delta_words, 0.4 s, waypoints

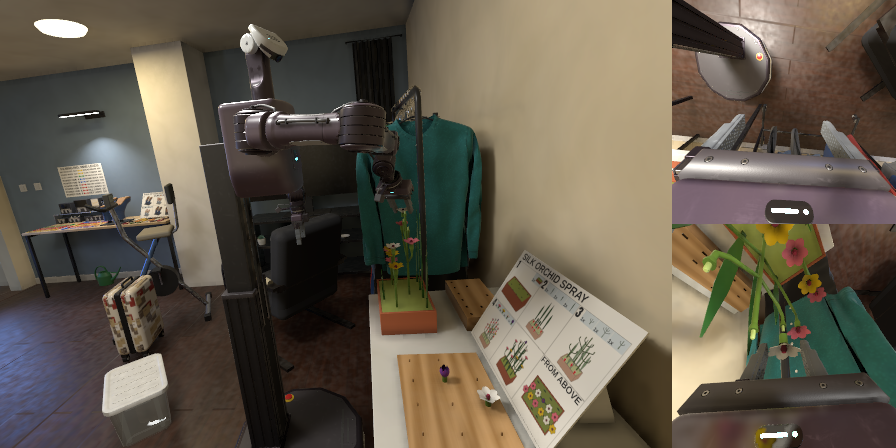R 209 244 1116, 33 82 47, -82 0 57, 45. L -202 404 1445, 0 100 0, 4 0 100, 110. Base. Camera 614, -2 24 97, 99 10 0

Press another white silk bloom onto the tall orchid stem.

R down 4 away 1 tipaway 0 close 10 L right 0 tipaway 0 B500500500
